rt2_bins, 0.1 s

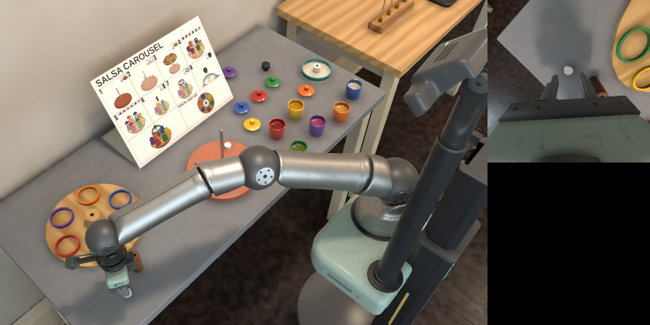R 398 614 60, 0 0 -100, 87 -50 0, 40. Base. Camera -180 816 1203, 42 -47 -78, -74 -67 0

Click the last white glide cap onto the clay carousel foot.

0 128 128 118 128 128 128 161 128 128 128
